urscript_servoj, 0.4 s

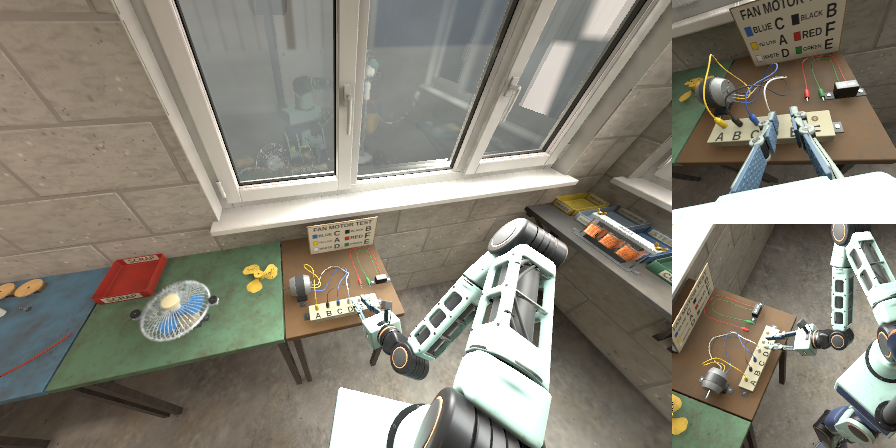R joints 27 80 19 144 -32 -78 -46, 400 143 835, 72 47 -51, 55 -84 1, 23. Torso joints 436. Base. Camera 1 151 1578, 72 14 -68, 19 -98 0
servoj([0.4753, 1.3902, 0.3309, 2.5049, -0.5564, -1.3648, -0.8022])
rq_move(213)
set_torso([0.436])
set_base([0.000, 0.000, 0.0000])

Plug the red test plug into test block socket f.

servoj([0.3912, 1.0658, 0.4823, 2.4971, -0.1210, -0.9086, -0.7030])
